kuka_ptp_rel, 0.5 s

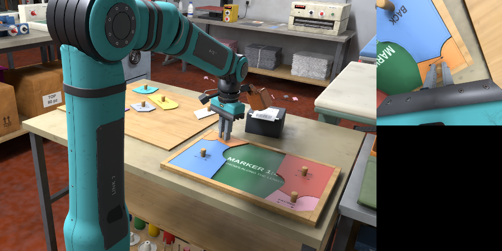R joints 13 -3 117 0 66 20, 583 -122 832, 0 0 -100, 55 83 0, 14. Camera -429 -352 1322, 86 30 -41, 35 -94 5

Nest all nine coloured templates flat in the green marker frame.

PTP_REL {A1 0.00, A2 0.11, A3 -0.05, A4 -0.09, A5 0.02, A6 0.18}
GRIP(42.2)
